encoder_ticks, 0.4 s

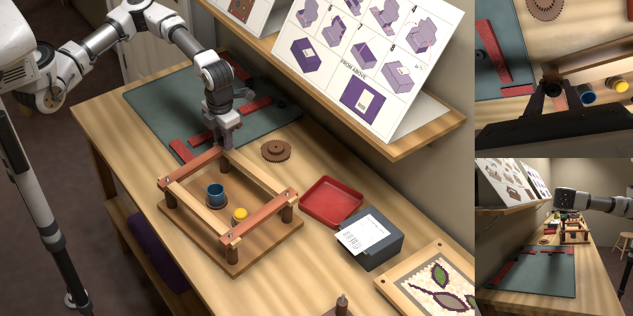R joints -21 99 90 112 81 87 -95, 613 -267 938, 0 1 -100, 7 -100 -1, 37. Torso joints 641. Base. Camera 49 -1279 2018, 37 61 -70, 83 -55 -4
1814,3179,3074,3322,2975,3034,967,37,641,0,0,2048

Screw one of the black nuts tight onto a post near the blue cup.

1814,3218,3101,3321,2944,2994,375,37,641,0,0,2048
